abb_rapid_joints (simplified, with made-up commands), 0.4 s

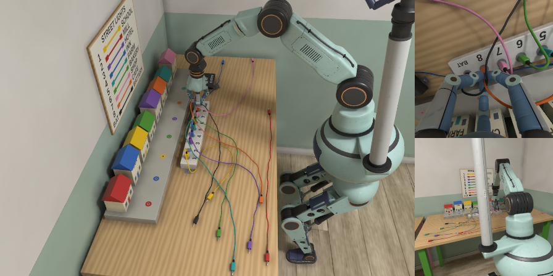R joints 13 39 80 3 51 -54, 553 -129 830, 1 0 -100, 76 64 1, 2, tips 0 -9 144, 8 4 144, -8 4 144. Torso joints 211. Base. Camera 329 1078 1790, 11 -71 -69, -99 -13 -2
MoveAbsJ [12.6,39.4,79.6,2.9,50.5,-54.4], v10, fine, tool0;
g_MoveTo 1.7;
Set_thumb [0.0,-8.7,144.3];
Set_index [7.7,4.4,144.5];
Set_middle [-8.0,4.1,144.2];
Set_torso [210.5];
Set_base [0.0,0.0,0.0];

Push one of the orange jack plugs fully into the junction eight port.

MoveAbsJ [12.7,39.2,79.6,2.9,50.7,-54.4], v10, fine, tool0;
g_MoveTo 30.3;
Set_thumb [0.0,-23.0,146.9];
Set_index [20.4,11.6,147.0];
Set_middle [-19.8,11.8,146.8];
